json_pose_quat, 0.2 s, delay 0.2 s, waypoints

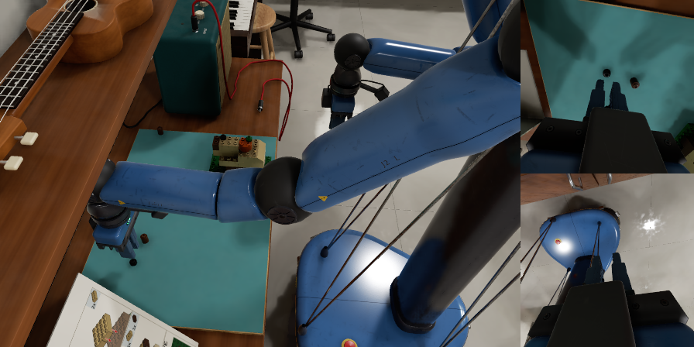R 191 -215 807, 1 0 -100, 0 -100 0, 18. L 628 149 771, 0 -1 -100, -5 -100 1, 13. Base. Camera 331 558 1510, 4 -65 -76, -100 -8 1
{"right": {"position": [0.191, -0.215, 0.807], "rotation": [0.000, 1.000, -0.001, 0.003], "gripper": 0.018}, "left": {"position": [0.628, 0.149, 0.771], "rotation": [0.004, 1.000, -0.027, 0.000], "gripper": 0.013}, "base": [0.000, 0.000, 0.000]}

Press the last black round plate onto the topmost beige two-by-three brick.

{"left": {"position": [0.630, 0.153, 0.769], "rotation": [0.001, 1.000, -0.027, 0.002]}}
